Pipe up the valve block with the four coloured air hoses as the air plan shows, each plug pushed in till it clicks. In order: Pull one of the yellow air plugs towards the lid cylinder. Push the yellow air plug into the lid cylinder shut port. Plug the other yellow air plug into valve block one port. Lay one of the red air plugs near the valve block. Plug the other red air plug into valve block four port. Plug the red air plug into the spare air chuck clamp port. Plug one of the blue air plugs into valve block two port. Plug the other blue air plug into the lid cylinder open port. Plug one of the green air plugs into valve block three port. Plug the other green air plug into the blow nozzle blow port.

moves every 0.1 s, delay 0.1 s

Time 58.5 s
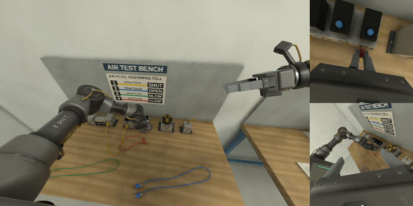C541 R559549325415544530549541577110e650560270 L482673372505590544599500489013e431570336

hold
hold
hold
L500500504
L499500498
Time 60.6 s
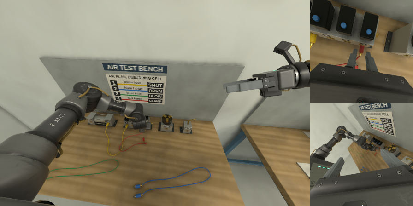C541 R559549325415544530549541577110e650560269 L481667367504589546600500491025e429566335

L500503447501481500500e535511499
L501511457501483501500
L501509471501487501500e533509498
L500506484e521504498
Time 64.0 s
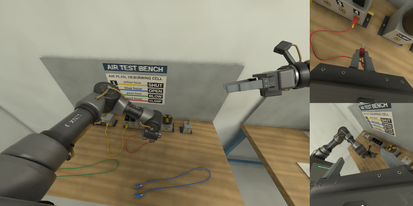C541 R559549325415544530549541577110e650560269 L497665349497590542600500507014e452567334

L553511507503512499500
L539515517502509499500
L525516526502506499500
L513514528e502516496
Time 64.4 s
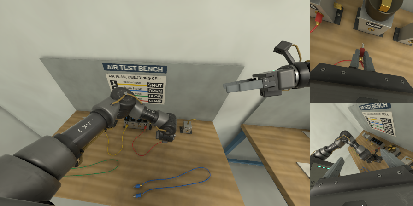C541 R559549325415544530549541577110e650560269 L518669351504589546600500491014e466571330

L505511522
L499506513
L499502505
hold
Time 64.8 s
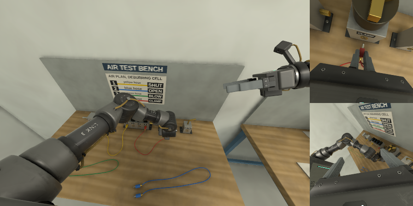C541 R559549325415544530549541577110e650560269 L522673359506588547599500488014e467576328

hold
hold
L500500505
L500501509499500501500
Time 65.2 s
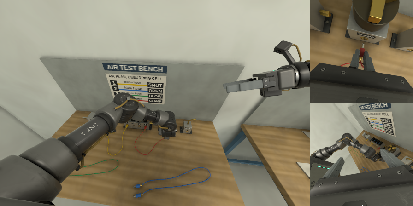C541 R559549325415544530549541577110e650560269 L522673360506588547599500488014e467576329

L501501510
L501500509
L501499509
L500499509
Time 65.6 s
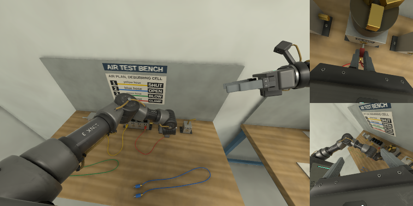C541 R559549325415544530549541577110e650560269 L522674363505589546599501488014e468576328

hold
hold
hold
L501500507
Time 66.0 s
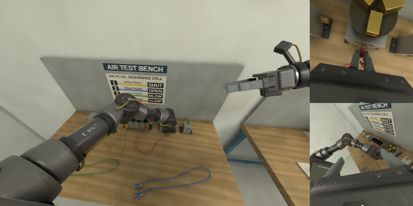C541 R559549325415544530549541577110e650560269 L522673365505589546599501488013e469576328

L501500511
L501500513
L501501514
L501501513502499499500
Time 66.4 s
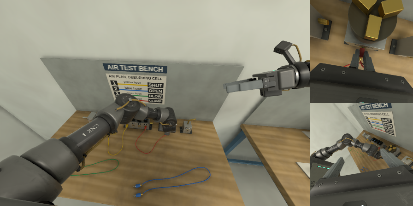C541 R559549325415544530549541577110e650560270 L523673368505589545599501488013e469576329

hold
hold
hold
L500500504
L499500499
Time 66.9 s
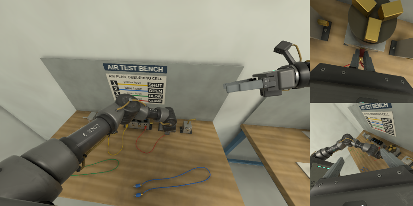C541 R559549325415544530549541577110e650560270 L523674368505589545599500489013e470577329

L499500497
hold
hold
hold
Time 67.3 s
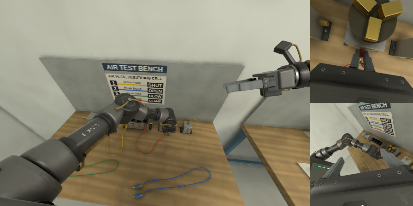C541 R559549325415544530549541577110e650560269 L522673367505588547599500489013e468576328

hold
L500500498499500500512
L500500499
hold
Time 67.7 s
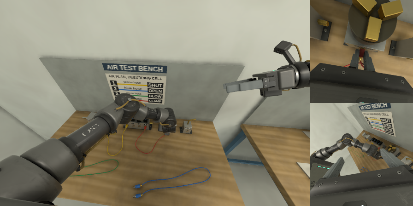C541 R559549325415544530549541577110e650560269 L522674367505589546599500489022e469576328

hold
L500500501
L500499501
L499492497
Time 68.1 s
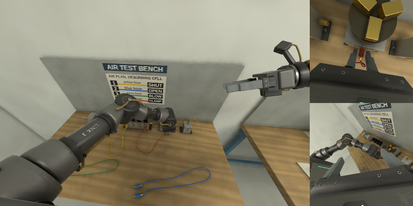C541 R559549325415544530549541577110e650560269 L522674367505589546599500489025e469576328

L499483491
L498472484
L498464478
L497460474
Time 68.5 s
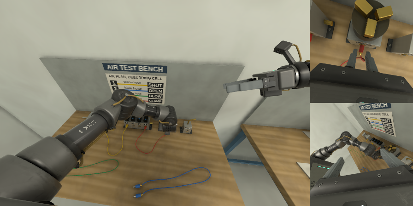C541 R559549325415544530549541577110e650560269 L522666363505589546599500489025e467572329

L497463474
L497471478
L498481484
L499491491500500501500e504489500
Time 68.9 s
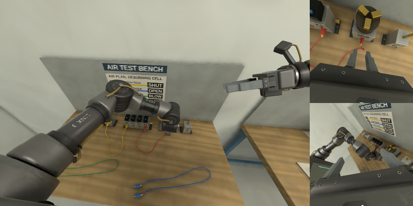C541 R559549325415543530549541577110e650560269 L521652354505589546599500489025e465563332

L500497497e504495499
Le503498499
hold
hold
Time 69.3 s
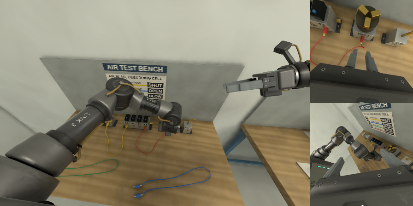C541 R559549325415544530549541577110e650560269 L521651352505589546599500489025e466560331

B500500498
B500500490
B500500479
B500500468
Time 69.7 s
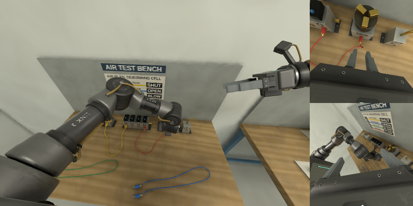C541 R559549325415544530549541577110e650560270 L521651352505589546599500489025e465560331

R503500498 L502500499 B500500459
B500500450
L501499499 B500500442
L501499499 B500500436
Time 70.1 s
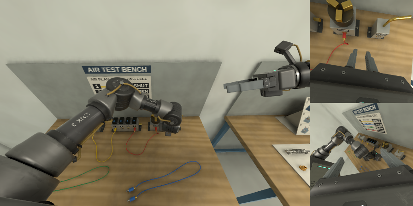C541 R559549325415544530549541577110e649560272 L521651352505589546599500489025e463560330

B500500429
B500500425
R501499499 B501500422
B501500422
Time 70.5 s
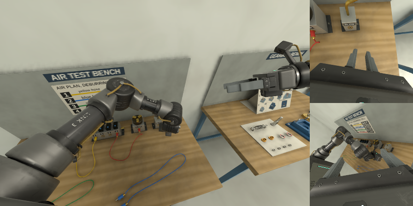C541 R559549325415544530549541577110e648560273 L521651352505589546599500489025e463560330

B500500422
R499500499 B500500424
B501500427
B501500431
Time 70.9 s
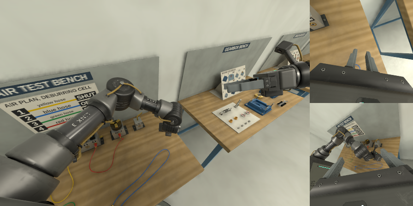C541 R560549325415543530549541577110e648560273 L521651352505589546599501489025e463560330

B500500438
B500500446
B500500454
L498500500 B500500463
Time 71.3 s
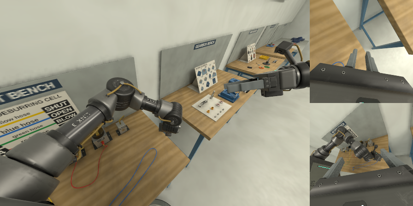C541 R560549325415543530549541577110e649560271 L521651352505589546599501489025e464560331

R497500501 B500500473
L498500501 B501500484
L498500501 B500500495
R498500502 B493500503
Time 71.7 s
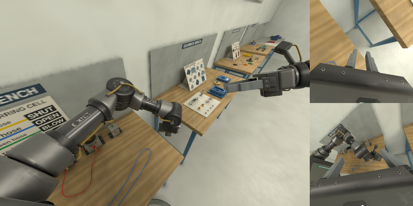C541 R559549325415543530549541577110e650560269 L521651352505588546599501489025e465560332

B482500509
B471500515
B460499521
L498497495 B451499526
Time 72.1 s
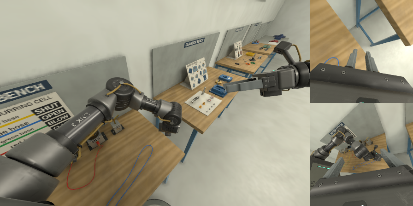C541 R559549325415544530549541577110e650560269 L521651352505589546599501489025e466560332

B443499528
R498499499 B439498529
B436498531
R500500499 B436498529
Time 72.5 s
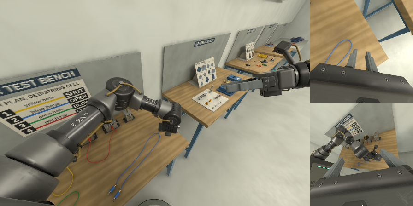C541 R559549325415544530549541577110e651560270 L521651352505589546599500489025e468560335

B438498528
B440498527
B448499523
B456499519
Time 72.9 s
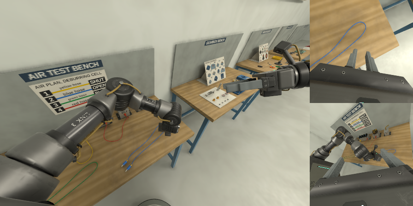C541 R559549325415544530549541577110e651560272 L521651353505588546599500489025e467560336

B465499516
R502501504 B476499511
R501501503 L501501502 B488500504
hold
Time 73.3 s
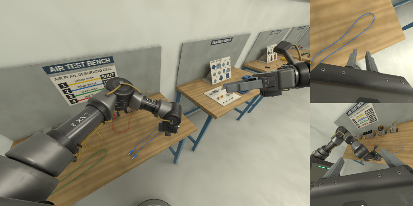C541 R559549325415544531549541577110e650560271 L521651353505588547599500489025e466560333

hold
hold
hold
hold
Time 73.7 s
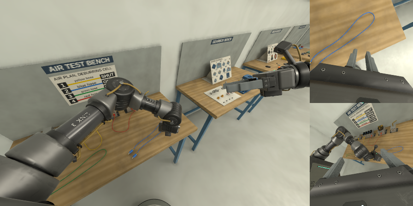C541 R559549325415544530549541577110e650560268 L521651352505589546599500489025e465560331

hold
hold
hold
hold
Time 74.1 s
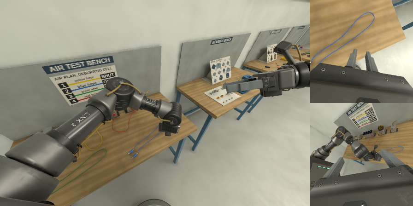C541 R559549325415544530549541577110e650560269 L521651352505589546599500489025e466560332

hold
L499500499500499500500
L495500499500495500500
L490501498500488500500e507497498
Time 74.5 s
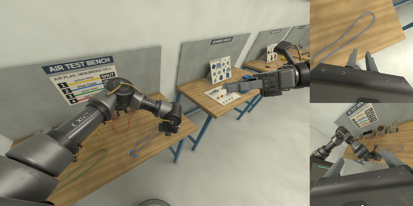C541 R559549325415544530549541577110e650560269 L521651352504589546599500490025e466560331

L483502497500480500500e516486495
L477502496500473500500e519484494
L473502495500468500500e519487493
L472504493500467501500e518493493
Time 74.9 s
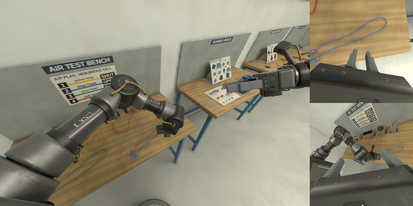C541 R559549325415544530549541577110e650560269 L513652351491589545598500519025e470556330

L471504494500466501500e513495495
Re500500499 L471505493500466500500e510498495
L471506493500466500500e505500498
L472505493500466501500e502505499
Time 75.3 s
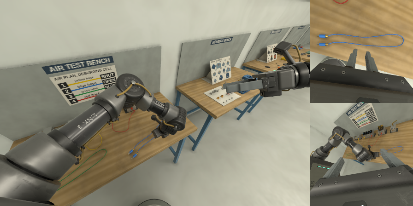C541 R559549325415543530549541577110e650560269 L502654348471589537579500562025e475555328

Re500499500 L473506492500466501500e500504500
Re501498499 L472506492500466500500e499500501
L473508491500466500500e495502502
L473507491500466500500e490505505
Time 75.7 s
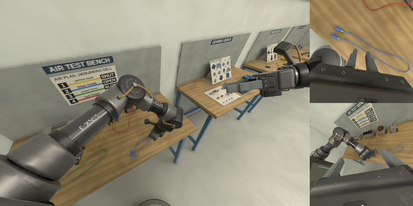C541 R559549325415544530549541577110e650560269 L491657345458588520542500591025e476556328

L474508491499466500500e488504505
L474508491499467500500e483506507
L475510491500467500500e478511508
L476510491500466500500e476512509
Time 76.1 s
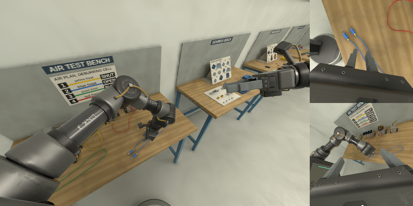C541 R559549325415544530549541577110e650560269 L480660342453588498497500600025e471557330

L476509492500466500500e474507508
L476510491500466500500e470508508
L477510492500468500500
L480510493499470500500
